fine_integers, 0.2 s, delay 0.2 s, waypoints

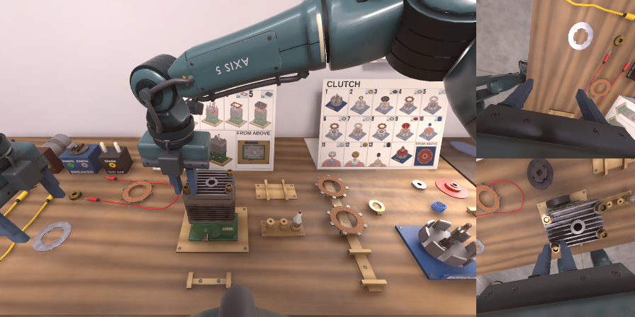R 398 103 195, 1 1 -100, -4 -100 -1, 19. L 346 361 185, 0 0 -100, 100 -1 0, 84. Base. Head 0 40. Camera 114 0 507, 77 0 -64, 0 -100 0
39824,10305,19452,-31349,646,-118,1904,34554,36135,18538,22304,22118,17,8390,0,0,0,-18,6965

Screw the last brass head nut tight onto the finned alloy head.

39851,10273,19431,-27969,-14215,-103,1904,34622,36050,18584,22248,22178,55,8390,-64,-10,0,-48,6958
